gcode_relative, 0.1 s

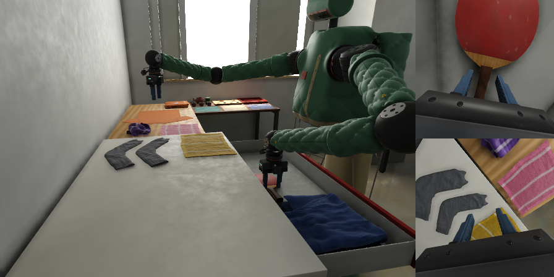R 919 -252 1066, 0 0 -100, -46 -89 0, 49. L 425 259 736, 0 0 -100, -100 -1 0, 50. Base. Camera 841 1187 1285, -14 -94 -32, -99 15 -2

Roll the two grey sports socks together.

T1 G91 G1 X1.4 Y0.4 Z-2.1
T2 G91 G1 X1.3 Y-0.1 Z16.8
